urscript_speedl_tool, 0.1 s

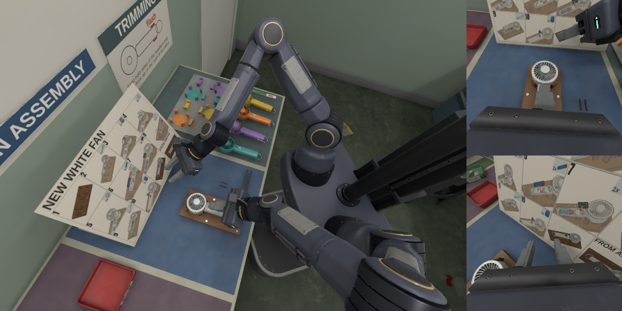R -132 692 301, -64 71 -31, -43 0 90, 40. L 17 705 195, -71 67 22, 29 0 96, 0. Base. Camera 773, 11 87 48, 99 -12 0

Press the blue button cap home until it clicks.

speedl(in_tool([0.000, 0.000, 0.000, 0.00, 0.00, 0.00]), a=5) # right
rq_move(162) # right
speedl(in_tool([0.059, -0.011, -0.060, -0.20, -0.03, 0.17]), a=5) # left
rq_move(254) # left
set_base([0.000, 0.000, 0.00])
